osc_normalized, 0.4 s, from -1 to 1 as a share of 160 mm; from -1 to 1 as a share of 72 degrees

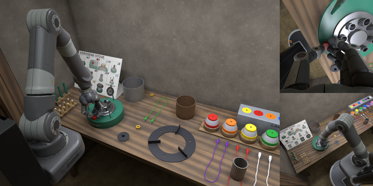R 460 150 899, 2 0 -100, 91 -41 2, 6, tips 0 -17 176, 30 14 178, 0 12 176, -30 14 178. Base. Camera -260 -648 1764, 69 43 -58, 47 -88 -8

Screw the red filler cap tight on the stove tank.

[-0.008, -0.005, -0.045, -0.001, 0.001, -0.584, 0.84, 0.000, 0.000, 0.000, 0.000, 0.000, 0.000, 0.000, 0.012, 0.006, 0.000, 0.000, 0.000, 0.000, 0.000, 0.000]
